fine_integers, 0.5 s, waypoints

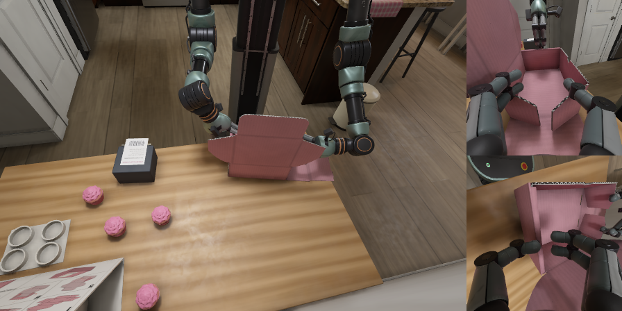R 406 -102 876, 2 50 -87, 6 86 50, 13, tips 0 -14 123, 12 17 128, -12 17 128. L 411 106 876, -7 -98 -17, -99 9 -11, 65, tips 0 40 146, 12 -43 147, -12 -42 147. Base. Camera 912 -143 1506, -59 6 -81, 1 100 6
40553,-10198,87552,936,30264,8144,1343,0,-1373,12286,1152,1673,12776,-1151,1687,12777,41080,10576,87554,12136,-14530,11522,6521,0,3984,14567,1151,-4329,14673,-1152,-4164,14654,0,0,0

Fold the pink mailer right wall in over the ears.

38853,-8956,89131,9846,29733,11998,2206,0,-2014,12866,1151,1907,13017,-1151,1921,13018,40766,10513,86758,12226,-14456,11438,7036,0,4430,14590,1151,-4367,14674,-1151,-4353,14668,-18,-7,3
